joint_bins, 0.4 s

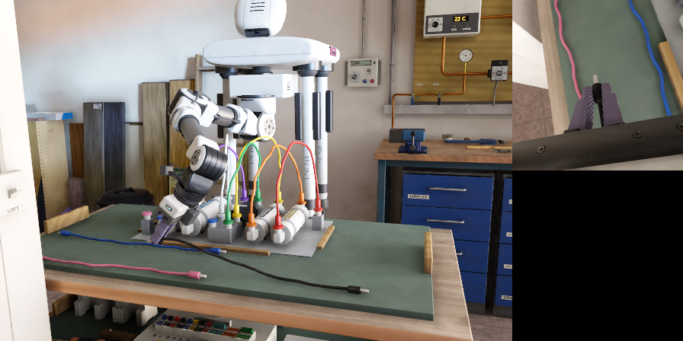R joints 20 106 -119 68 -91 95 136, 872 -31 82, 1 -60 -80, -100 4 -5, 13. Torso joints 670. Base. Camera 1785 527 429, -93 -32 -18, -32 95 -2

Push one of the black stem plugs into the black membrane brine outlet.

186 145 164 162 155 110 133 1 129 128 128 128
